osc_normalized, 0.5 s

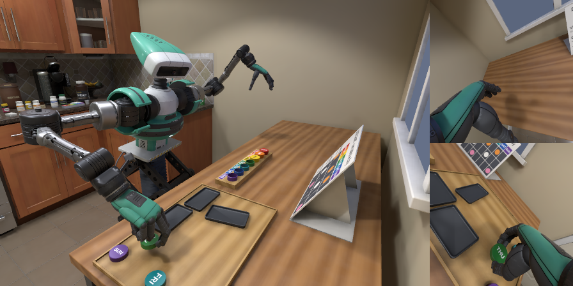R 433 -549 49, 0 0 -100, 98 21 0, 38, tips 16 21 124, 23 73 125, 6 74 125, -10 40 61, -21 40 55. L 431 420 309, 1 0 -100, -91 -42 -1, 96, tips 15 12 123, 21 -106 124, 4 -106 125, -13 -107 122, -28 -104 102. Base. Camera 776 -893 464, -41 85 -34, 90 43 0

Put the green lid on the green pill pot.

[0.091, 0.620, 0.176, 0.000, 0.000, 0.000, 0.52, -0.001, 0.012, -0.001, -0.001, 0.002, -0.001, 0.000, -0.001, 0.003, 0.001, 0.006, -0.016, -0.002, 0.007, -0.016, 0.000, 0.000, 0.000, 0.000, 0.000, 0.000, -1.00, 0.000, 0.000, 0.000, 0.000, 0.000, 0.000, 0.000, 0.000, 0.000, 0.000, 0.000, 0.000, 0.000, 0.000, 0.000, 0.000, 0.000, 0.000]
